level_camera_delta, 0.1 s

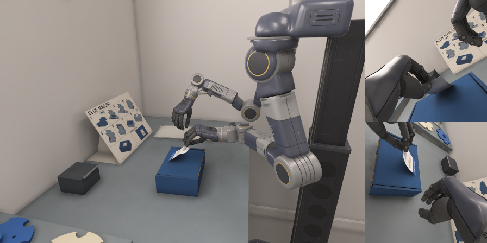R -2 425 1079, -3 100 2, -66 -1 -75, 15, tips 15 32 125, 21 62 125, 4 62 125, -12 63 122, -28 65 109. L 14 430 902, -70 70 14, 68 72 -14, 0, tips 16 -43 123, 22 -52 125, 5 -53 125, -12 -47 119, -28 -51 109. Base. Camera 1388, -1 35 94, 100 3 0

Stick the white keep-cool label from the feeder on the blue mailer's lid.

R500500500500500500501t500500500i500500500m500500500r500500500l500501500 L516524497501500504500t507474486i497521489m500512493r500500500l500500500 B500500500
